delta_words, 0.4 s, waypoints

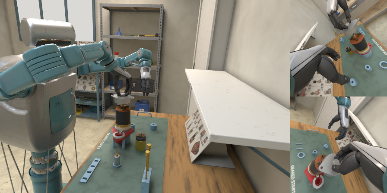R -98 248 839, -1 100 -1, 87 1 49, 19, tips 16 30 124, 24 64 125, 6 64 125. L 7 278 998, 1 100 0, -19 0 98, 71, tips 16 -4 124, 24 -90 125, 7 -90 125. Base. Camera 1327, 1 30 96, 100 -4 0

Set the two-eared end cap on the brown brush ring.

R right 1 down 22 away 25 ccw 1 close 15t501511497i499495499m500494498 L right 0t500500500i500500500m500499500 B500500500
